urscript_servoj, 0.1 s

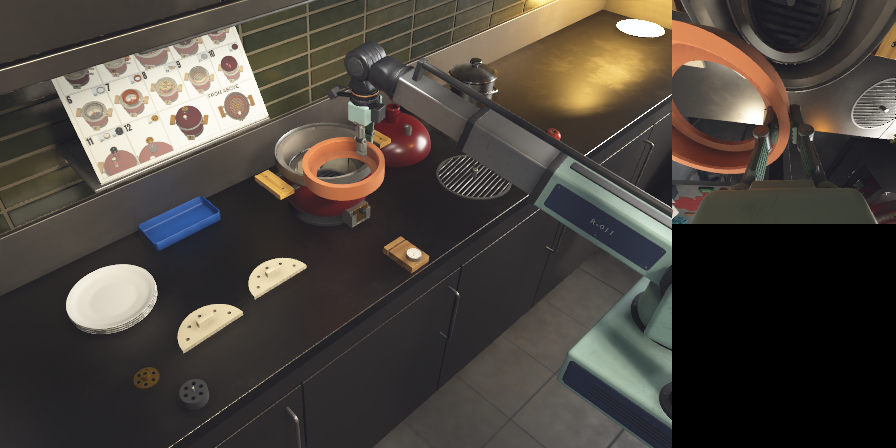R joints -9 103 157 157 -2 -103 -4, 796 110 251, 1 -4 -100, 22 -98 4, 15. Torso joints 715. Base. Camera -44 955 1028, 56 -50 -65, -67 -75 0
servoj([-0.1595, 1.7978, 0.157, 0.157, -0.0435, -1.7986, -0.0683])
rq_move(216)
set_torso([0.715])
set_base([0.000, 0.000, 0.0000])

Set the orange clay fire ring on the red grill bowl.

servoj([-0.1006, 1.7887, 0.184, 0.184, -0.0243, -1.7802, -0.1070])
rq_move(255)
